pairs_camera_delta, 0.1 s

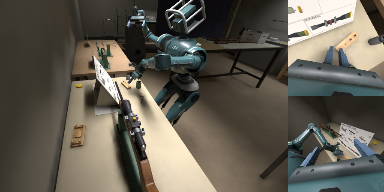R -70 -557 1121, -19 80 -57, -98 -10 18, 110. L -117 -119 1159, -60 57 56, 29 -50 81, 18. Base. Camera 629, 7 -83 -55

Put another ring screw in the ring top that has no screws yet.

R: position x=+0 y=+0 z=+0 | L: position x=-9 y=-15 z=+40 rotation rx=+0.5 ry=+1.1 rz=+1.2
